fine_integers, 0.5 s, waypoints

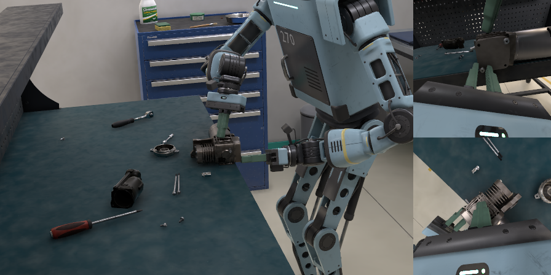R 411 127 91, 32 30 -90, 71 -70 2, 0. L 352 165 12, 97 -23 0, -21 -91 -36, 18. Base. Camera 963 1721 697, -28 -90 -34, -95 32 -5
41116,12679,9061,-26883,-11357,-6328,0,35221,16503,1153,-20611,6329,-21556,1788,0,0,0

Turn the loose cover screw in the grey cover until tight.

41138,12601,7969,-26984,-11392,-6146,0,35237,16482,1045,-27773,-8029,-25460,1788,-1,0,-3
